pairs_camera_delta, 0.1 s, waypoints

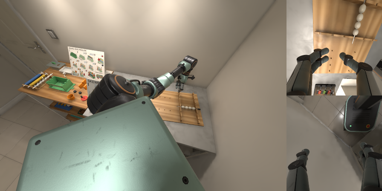R 271 621 386, 2 70 71, -47 -63 63, 126, tips 0 -75 146, 12 74 147, -12 74 147. L 296 -54 797, -4 70 71, -7 71 -70, 27, tips 0 22 146, 12 -21 147, -12 -22 147. Base. Head 66 52. Camera 1589, 0 -61 -79

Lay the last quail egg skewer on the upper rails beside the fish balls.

R: position x=-1 y=+0 z=+0 rotation rx=+0.3 ry=+0.0 rz=+0.0 | L: position x=+64 y=+63 z=-40 rotation rx=+12.3 ry=+3.0 rz=+1.7 grip=-1 thumb thumb_x=+0 thumb_y=-1 thumb_z=+0 index index_x=+0 index_y=+1 index_z=+0 middle middle_x=+0 middle_y=+1 middle_z=+0 | base forward=+0 left=+0 turn_left=+0.0 | head pan=-0.1 tilt=+0.0
